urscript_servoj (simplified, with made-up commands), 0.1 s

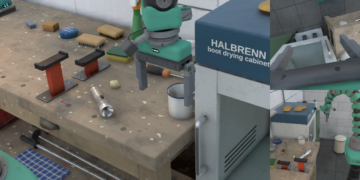R joints 41 5 1 24 -1 23 -41, 373 -302 277, 0 0 -100, 0 100 0, 110. Torso joints 416. Camera -278 -814 769, 64 58 -50, 64 -76 -8
servoj([0.7122, 0.0842, 0.0110, 0.4269, -0.0237, 0.3942, -0.7088])
rq_move(0)
set_torso([0.416])

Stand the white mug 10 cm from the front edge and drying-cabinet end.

sync()
